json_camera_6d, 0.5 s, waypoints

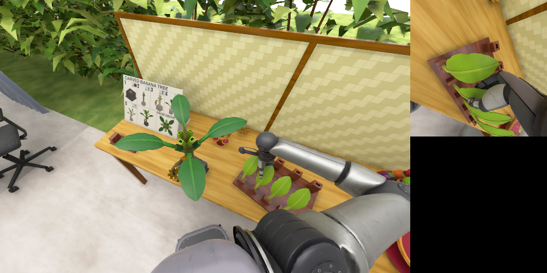R 249 168 597, -4 97 25, 57 -18 80, 11, tips 13 27 104, 17 49 106, 4 52 105, -10 52 102. Base. Camera 744, 0 -62 -79
{"arm": {"position": [0.249, 0.168, 0.597], "rotation": [-0.818, -0.176, 0.548, 0.574, -0.181, 0.798], "gripper": 0.011, "thumb": [0.013, 0.027, 0.104], "index": [0.017, 0.049, 0.106], "middle": [0.004, 0.052, 0.105], "ring": [-0.010, 0.052, 0.102]}, "base": [0.000, 0.000, 0.000]}

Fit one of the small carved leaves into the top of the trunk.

{"arm": {"position": [0.249, 0.169, 0.597], "rotation": [-0.817, -0.173, 0.550, 0.575, -0.180, 0.798], "gripper": 0.000, "thumb": [0.012, 0.031, 0.104], "index": [0.018, 0.044, 0.106], "middle": [0.004, 0.045, 0.105], "ring": [-0.010, 0.041, 0.102]}, "base": [0.000, 0.000, 0.000]}
